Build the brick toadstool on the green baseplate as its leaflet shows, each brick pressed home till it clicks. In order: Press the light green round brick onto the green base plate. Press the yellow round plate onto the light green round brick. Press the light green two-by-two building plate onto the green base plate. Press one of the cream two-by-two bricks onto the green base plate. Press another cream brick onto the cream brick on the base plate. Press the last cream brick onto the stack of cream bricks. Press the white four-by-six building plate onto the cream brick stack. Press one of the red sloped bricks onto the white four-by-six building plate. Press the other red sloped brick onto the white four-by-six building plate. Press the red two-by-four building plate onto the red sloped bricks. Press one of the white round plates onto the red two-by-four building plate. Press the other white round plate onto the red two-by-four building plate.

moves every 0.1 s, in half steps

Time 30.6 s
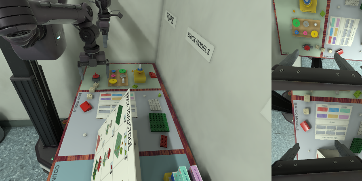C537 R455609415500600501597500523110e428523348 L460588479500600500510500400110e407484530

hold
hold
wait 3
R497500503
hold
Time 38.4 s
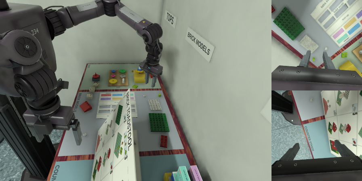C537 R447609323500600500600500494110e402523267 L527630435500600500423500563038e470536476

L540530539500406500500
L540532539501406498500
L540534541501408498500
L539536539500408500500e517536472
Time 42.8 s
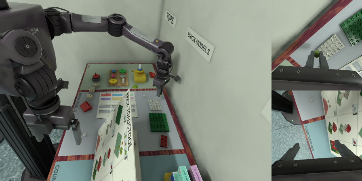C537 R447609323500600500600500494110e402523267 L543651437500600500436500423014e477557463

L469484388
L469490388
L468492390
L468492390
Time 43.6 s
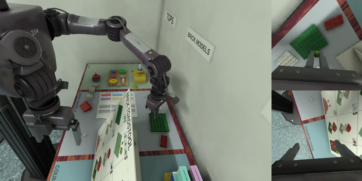C537 R447609323500600500600500494110e402523267 L530649388500600500436500423014e480555439

L478526433
L489534466
L494534492
L497520503
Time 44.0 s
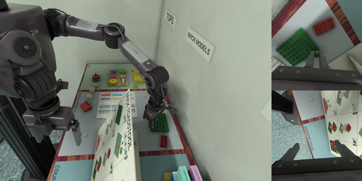C537 R447609323500600500600500494110e402523267 L528656381500600500436500423014e478560430

hold
hold
hold
hold
hold
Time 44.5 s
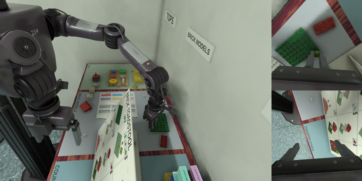C537 R447609323500600500600500494110e402523267 L528656381500600500436500423014e478560430

L499498504
hold
hold
L497500503
hold
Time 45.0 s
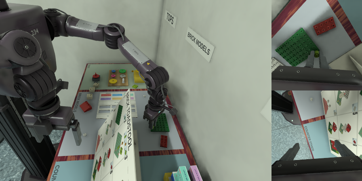C537 R447609323500600500600500494110e402523267 L528656381500600500436500423014e478560430

hold
L499498502
L502500501
L500504500
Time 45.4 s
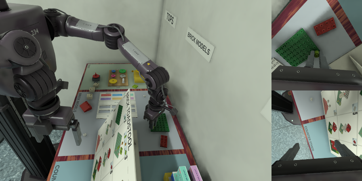C537 R447609323500600500600500494110e402523267 L529657381500600500436500423014e478561429

L498506501
L497508503
L497508503
L497508503
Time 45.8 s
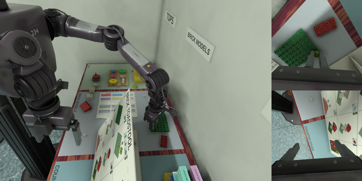C537 R447609323500600500600500494110e402523267 L529658381500600500436500423014e478562428

L497510503
L497514503
L497516503
hold
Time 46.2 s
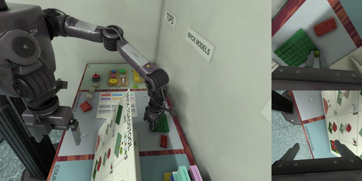C537 R447609323500600500600500494110e402523267 L529658381500600499436500423014e477562427

hold
L497514503
L497510503
hold
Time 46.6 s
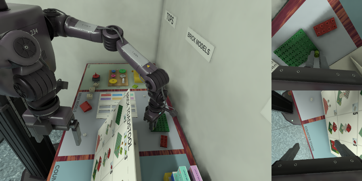C537 R447609323500600500600500494110e402523267 L529658381500600500436500423014e477562427

hold
hold
L497500503
L497492503
L497488503
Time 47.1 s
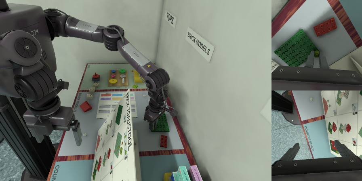C537 R447609323500600500600500494110e402523267 L529658381500600500436500423014e478562428

L495486503
hold
L497496503
hold
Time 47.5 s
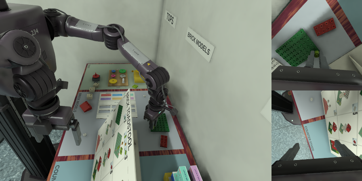C537 R447609323500600500600500494110e402523267 L529656381500600500436500423014e478561429

hold
hold
hold
L497502503
L497504503
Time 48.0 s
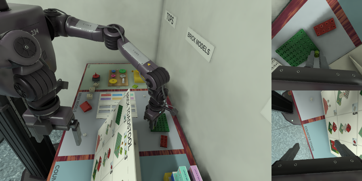C537 R447609323500600500600500494110e402523267 L529657381500600500436500423014e478561429

L498506501
L498508501
L497510503
L497508503
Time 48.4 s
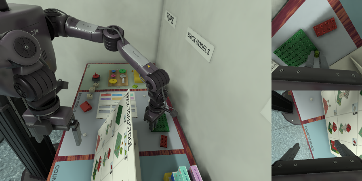C537 R447609323500600500600500494110e402523267 L529659381500600500436500423014e477562428

L497508503
L497510503
hold
hold
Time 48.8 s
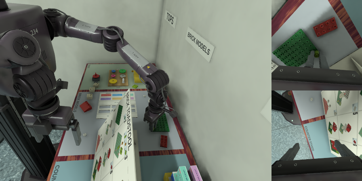C537 R447609323500600500600500494110e402523267 L529659381500600500436500423014e477563427

L497504503
L497500503
hold
hold
hold
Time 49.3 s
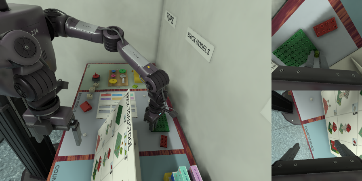C537 R447609323500600500600500494110e402523267 L529659381500600500436500423014e477563427

L497500503500500500510
hold
hold
hold
hold
